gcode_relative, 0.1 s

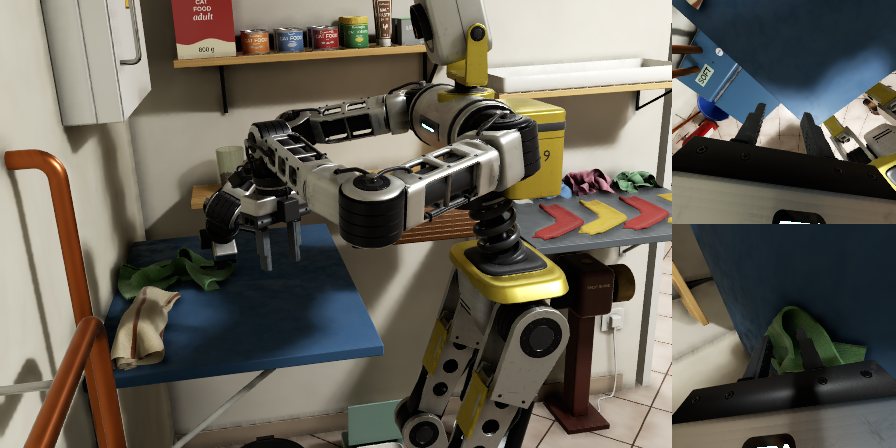R 530 -249 49, 13 -68 -72, -10 71 -69, 35. L 414 112 167, 0 0 -100, -85 -52 0, 50. Base. Camera 483 1213 588, -14 -94 -31, -98 17 -5

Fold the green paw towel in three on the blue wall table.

T1 G91 G1 X0.2 Y-0.3 Z-0.3 A-0.3 B0.0 C0.2 S34.6
